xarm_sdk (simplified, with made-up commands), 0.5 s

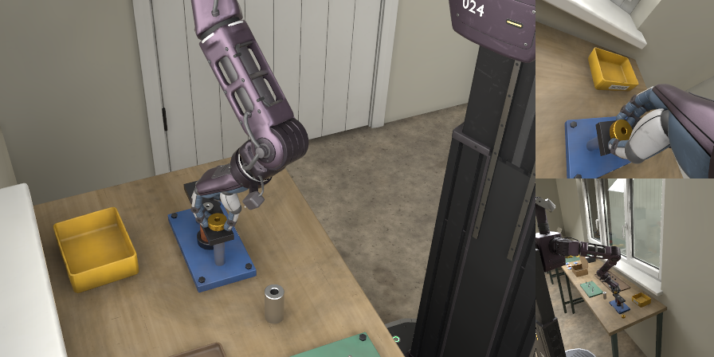R 406 -238 111, 0 0 -100, 42 -91 0, 23, tips 13 23 104, 20 57 105, 5 59 105, -8 34 54, -18 33 49. Base. Camera 929 442 939, -51 -55 -65, -73 68 0
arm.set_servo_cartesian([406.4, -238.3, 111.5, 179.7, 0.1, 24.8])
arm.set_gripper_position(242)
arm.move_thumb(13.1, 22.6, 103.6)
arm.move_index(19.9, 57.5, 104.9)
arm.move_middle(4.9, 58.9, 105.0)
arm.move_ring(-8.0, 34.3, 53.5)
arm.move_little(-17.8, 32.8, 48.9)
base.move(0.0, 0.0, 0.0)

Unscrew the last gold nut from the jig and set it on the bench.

arm.set_servo_cartesian([406.3, -238.2, 111.8, 179.9, -0.3, 74.0])
arm.set_gripper_position(73)
arm.move_thumb(13.7, 40.2, 98.2)
arm.move_index(18.3, 47.8, 102.5)
arm.move_middle(5.3, 48.4, 101.6)
arm.move_ring(-8.0, 34.2, 49.8)
arm.move_little(-17.2, 32.7, 45.2)
